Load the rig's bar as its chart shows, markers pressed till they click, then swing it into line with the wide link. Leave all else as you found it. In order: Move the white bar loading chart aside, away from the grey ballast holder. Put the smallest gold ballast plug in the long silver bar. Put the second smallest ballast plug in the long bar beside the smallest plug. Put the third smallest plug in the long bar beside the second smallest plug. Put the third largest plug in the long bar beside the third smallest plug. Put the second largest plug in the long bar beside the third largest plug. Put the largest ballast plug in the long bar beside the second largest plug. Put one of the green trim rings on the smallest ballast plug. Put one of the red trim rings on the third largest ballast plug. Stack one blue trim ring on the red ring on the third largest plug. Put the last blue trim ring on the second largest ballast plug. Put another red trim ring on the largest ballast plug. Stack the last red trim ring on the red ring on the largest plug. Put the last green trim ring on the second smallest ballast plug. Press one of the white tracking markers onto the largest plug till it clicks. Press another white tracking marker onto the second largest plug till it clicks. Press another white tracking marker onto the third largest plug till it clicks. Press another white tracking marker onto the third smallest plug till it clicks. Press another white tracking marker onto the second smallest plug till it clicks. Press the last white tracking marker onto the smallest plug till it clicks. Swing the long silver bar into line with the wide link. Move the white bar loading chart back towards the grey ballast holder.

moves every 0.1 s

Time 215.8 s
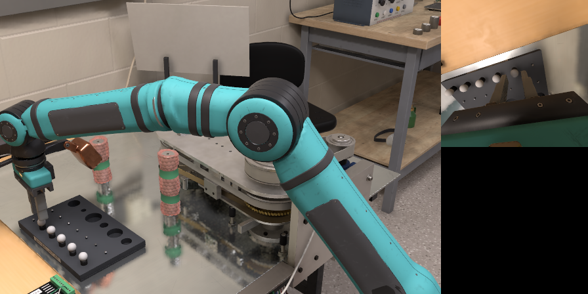C526 R392672500500600500435500576029

R502510500
R501514500
R501514500
R501511500
R501507500
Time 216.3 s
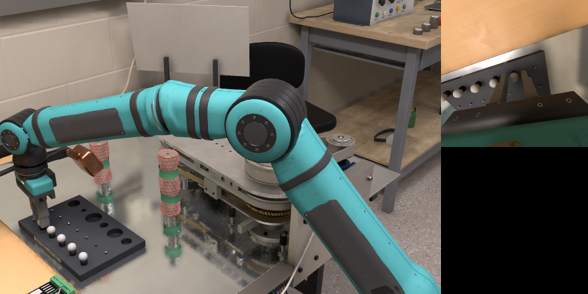C526 R392678500500600500435500576029

hold
hold
hold
R501498499500500500471
hold
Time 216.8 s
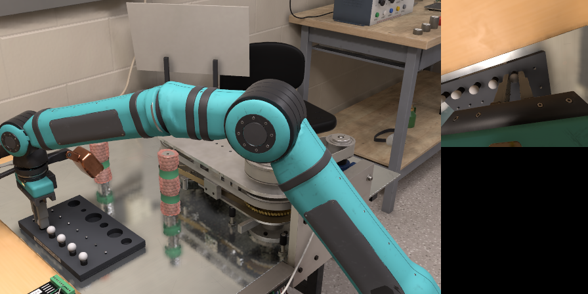C526 R392678500500600500435500576017

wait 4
R501496500
R501491500
R502477500
R503461502
R505445506
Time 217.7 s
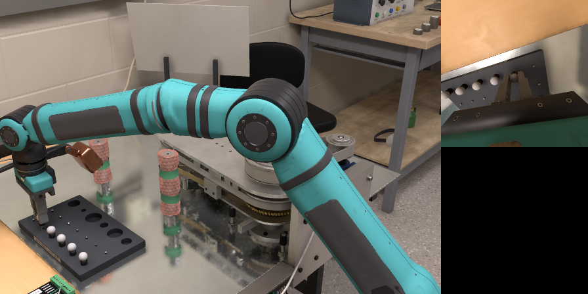C526 R392674500500600500435500576017

R508435512
R514436523
R521442534
R529456547
R534471556
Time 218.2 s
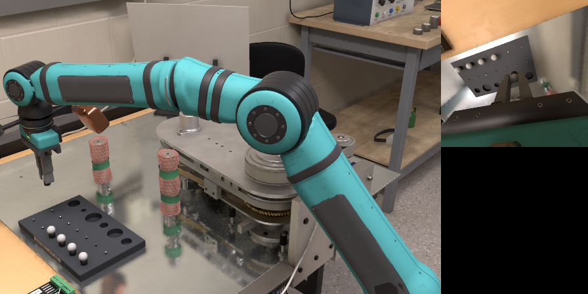C526 R397651510500600500435500576017

R538484561
R539492564
R539496565
R540498565
R540498565
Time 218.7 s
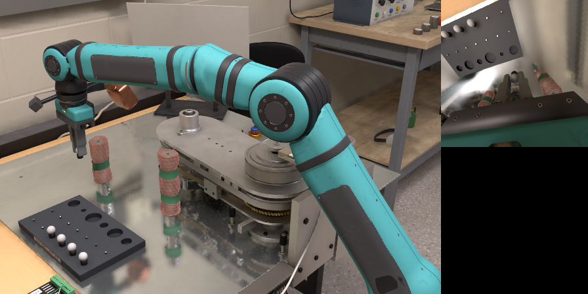C526 R411648534500600499435500576017

R540498565
R540498565
R540498566
R540498566
R540498566
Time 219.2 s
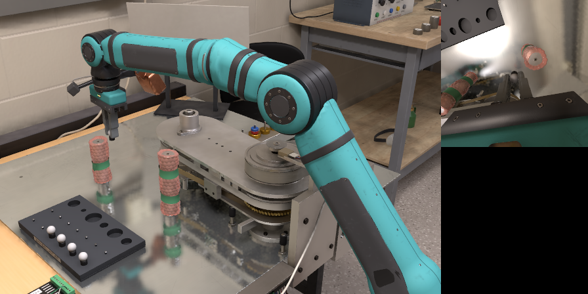C526 R426648560500600499435501576017

R540499565
R541499564
R544498562
R548498559
R554498553
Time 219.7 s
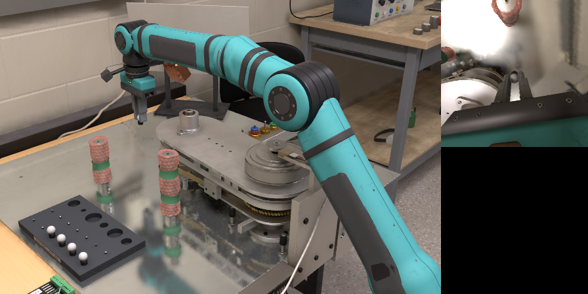C526 R441648585500600499435500576017

R560499546
R566497536
R571497527
R574498518
R576498510
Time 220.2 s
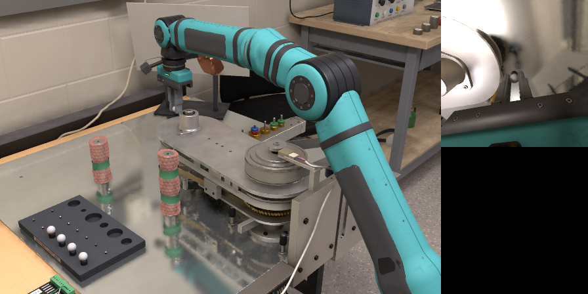C526 R466648600500600500435500576017

R577498505
R577498502500500500500
R578499501
R577502501
R571511500
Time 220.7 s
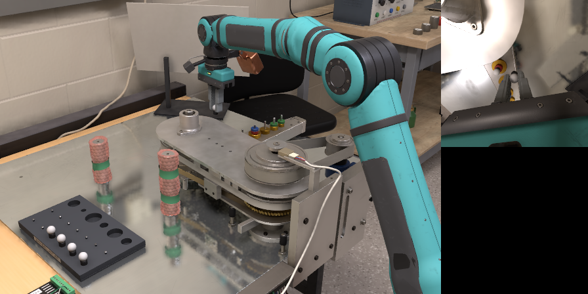C526 R492648602499600500435500576017

R563521500
R545528500
R528528499
R513521499
R506512499
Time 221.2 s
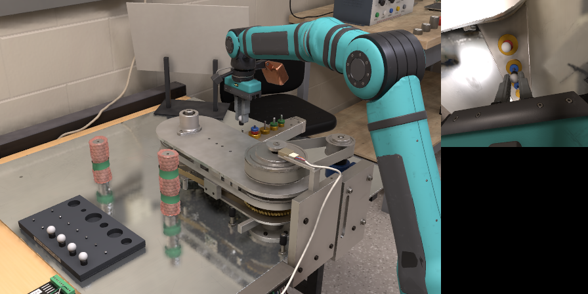C526 R512657602500600499435500576017

hold
hold
R501500499
hold
hold
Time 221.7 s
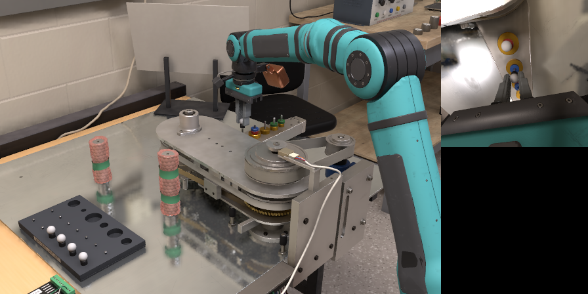C526 R512659603500600500435500576017

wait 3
R501500500
R501501500
R501503500
R501505499
R501506499
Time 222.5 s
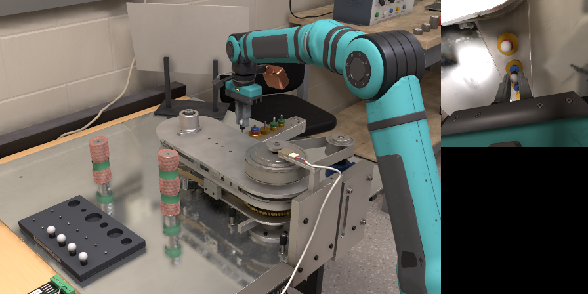C526 R512660603500600500435500576017

R501506499
R501506500
R501506500
R501506500
hold
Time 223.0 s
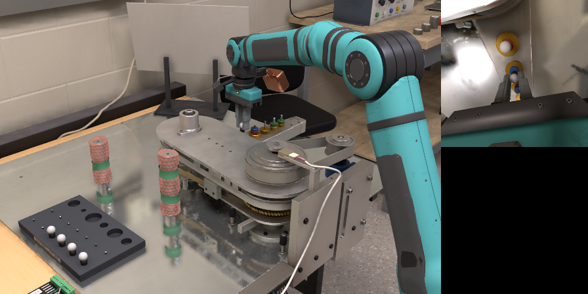C526 R512662603500600500435500576017

R501502499
R500499499
hold
hold
hold
R501499499500500501512
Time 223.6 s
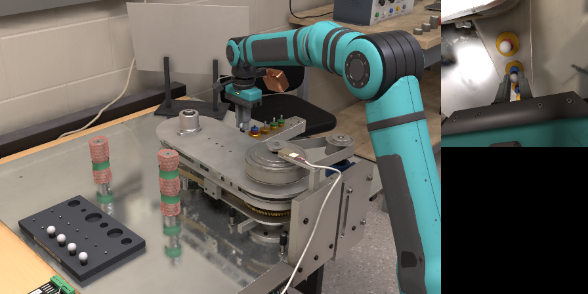C526 R512663603500600500435500576018

hold
R501498500
hold
R501497500
R501495499
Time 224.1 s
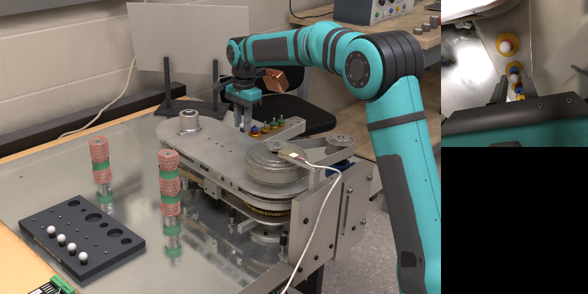C526 R512662603500600500435500576029

R501486499
R500471498
R495455493
R486445485
R475442474
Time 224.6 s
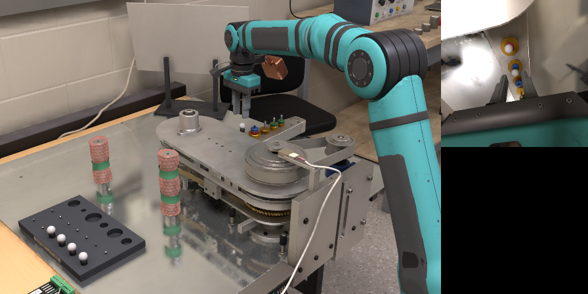C526 R510649600500600500435500576029

R464447464
R456456457
R452465452
R449472449500500500500
R447478447
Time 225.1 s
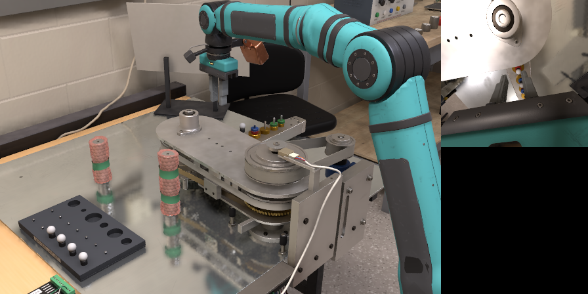C526 R492634583500600500435500576029

R446483446
R445487446
R445490445
R445493445
R445494445
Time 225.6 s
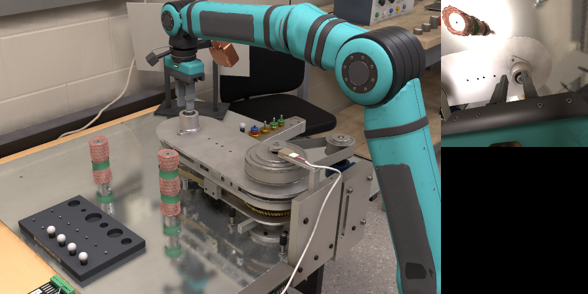C526 R471630562500600500435500576029

R445496445
R445497445
R445498445
R445499445
R445501445
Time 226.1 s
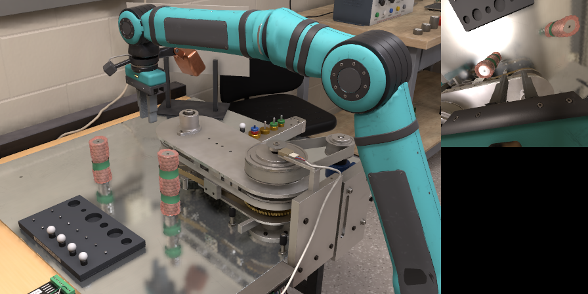C526 R449630541500600500435500576029

R444503445
R445505445
R445508445
R446511446
R446516447
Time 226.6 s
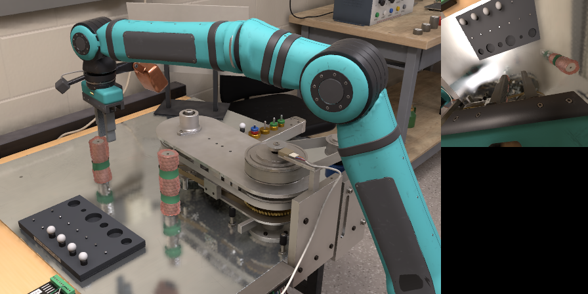C526 R428633520500600500435500576029

R447520448
R449525449
R451532451
R455540454
R460549459
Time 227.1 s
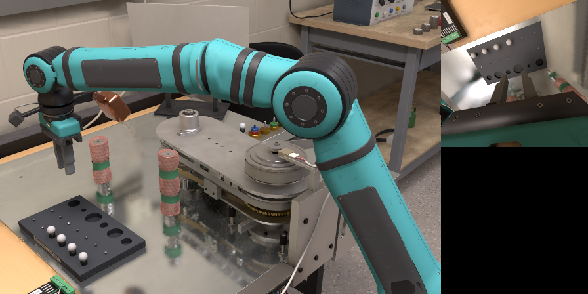C526 R409645501500600500435500576029

R467556466
R475562474
R483559482
R491550489
R496536494
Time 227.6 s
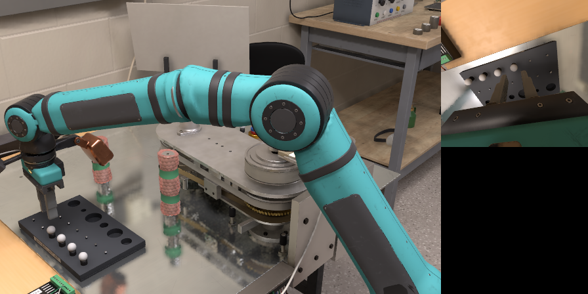C526 R400668492500600500435500576029

R499521497
R500510499
R501504499
hold
hold
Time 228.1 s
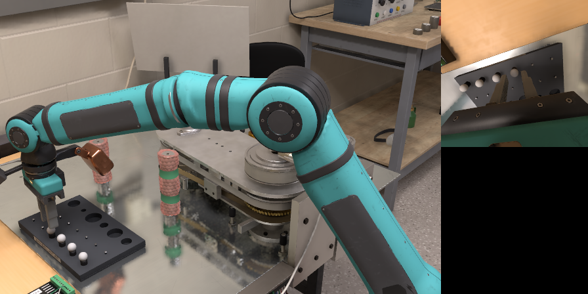C526 R400672492500600500435500576029

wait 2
R501500500
R501503500
R501509499
R501514499
R501515499
R501512499
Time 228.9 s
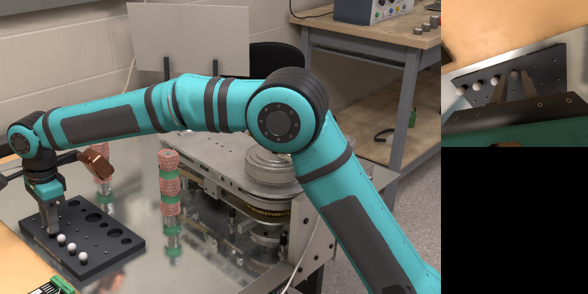C526 R400676492500600500435500576029

R501507499
R501503499
hold
hold
R501499500500500500471
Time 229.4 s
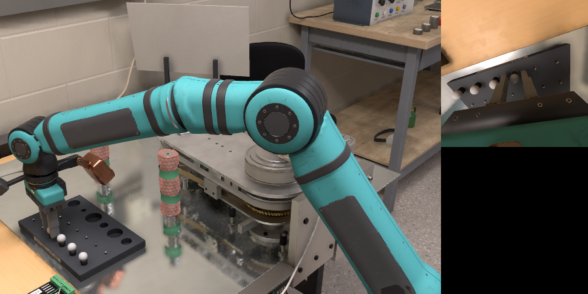C526 R400678492500600500435500576029

hold
hold
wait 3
R501496499
R501491499
R501477500
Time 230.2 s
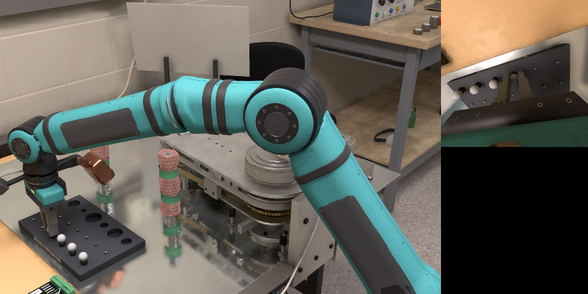C526 R400678492500600500435500576017

R503461501
R506445505
R511434509
R517430515
R523430520
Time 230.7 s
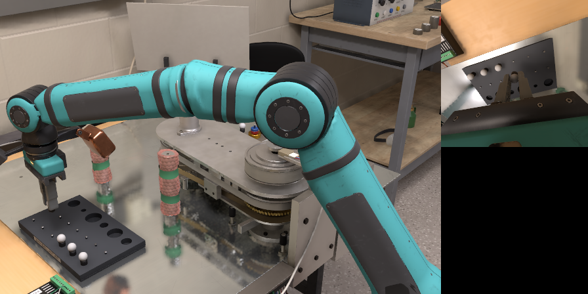C526 R402659494500600500435500576017

R530435527
R536440532
R542447538
R546455542
R550462545
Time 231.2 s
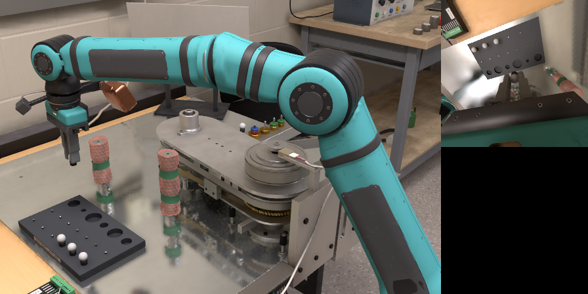C526 R415637507500600499435500576017

R552469547
R554474549
R555479550
R556484551
R557488551
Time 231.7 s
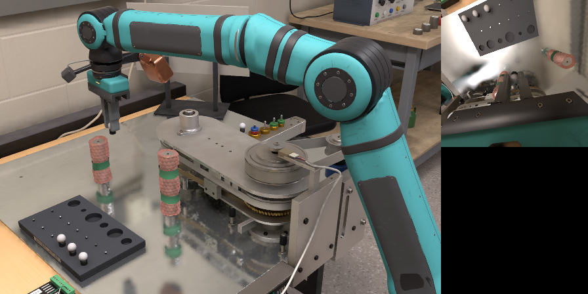C526 R435627526500600499435500576017

R557492552
R557494552
R557495552
R557497552
R557498552
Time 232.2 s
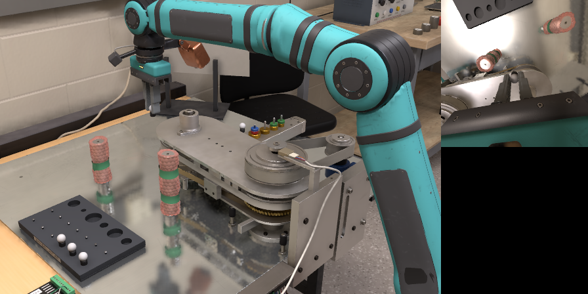C526 R454625545500600499435500576017

R557499553
R557499552
R557500552
R557501552
R557503552
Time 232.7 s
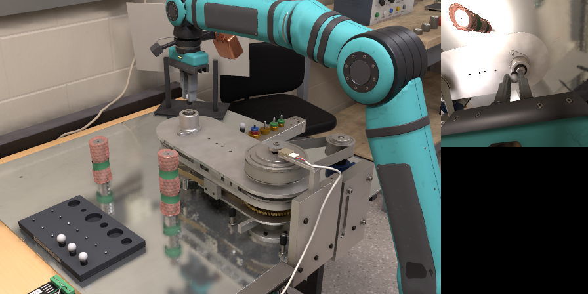C526 R478625568500600499435500576017

R557506552
R557508552
R557511552
R556515551
R555520550
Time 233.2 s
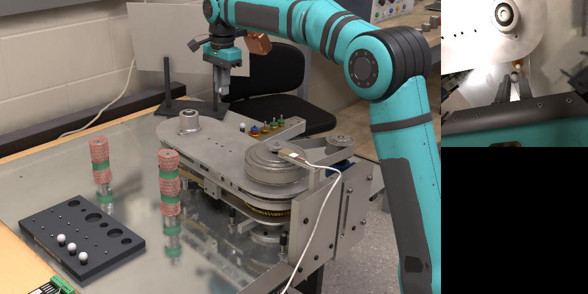C526 R497629587500600499435500576017

R553525548
R550533545
R546540541
R538550534
R530555527
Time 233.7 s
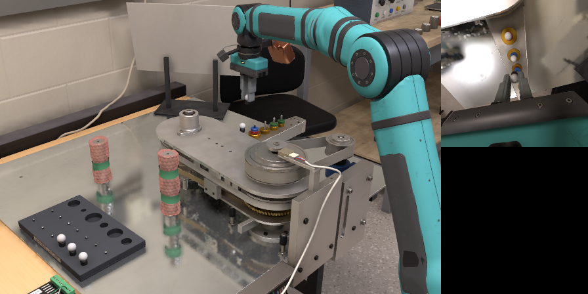C526 R517643606500600499435500576017

R520550516
R512540508
R506525503
R503514501
hold
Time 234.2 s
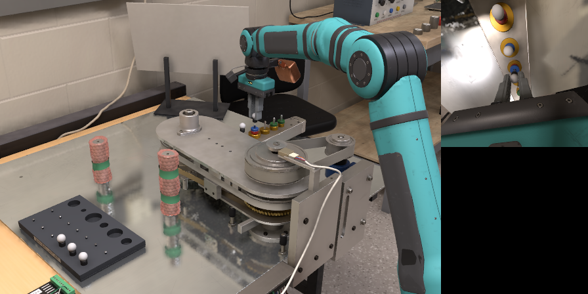C526 R522658611500600500435500576017

hold
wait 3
R500499499
R500500499
R500501499
R501503499
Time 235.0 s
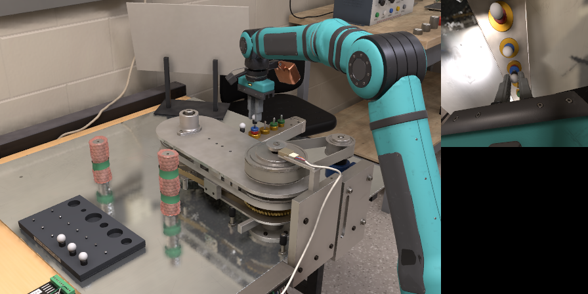C526 R522659611500600500435500576017

R501505499
R501506499
R501506499
R501506499
R501506499
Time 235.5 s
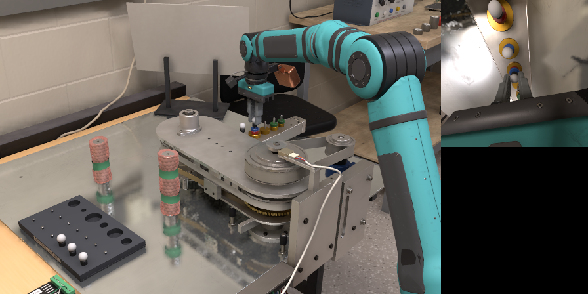C526 R522662611500600500435500576017

R501506499
hold
R501503500
R500500500
R501499500
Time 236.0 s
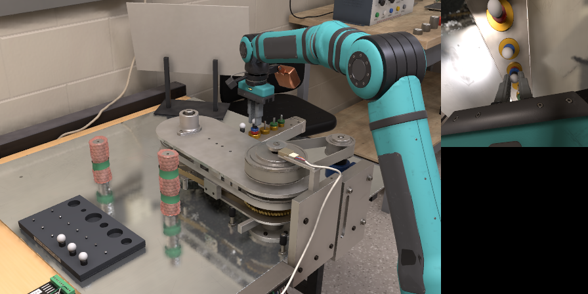C526 R522662611500600500435500576017

hold
R501499499
hold
hold
R501499499500500500512
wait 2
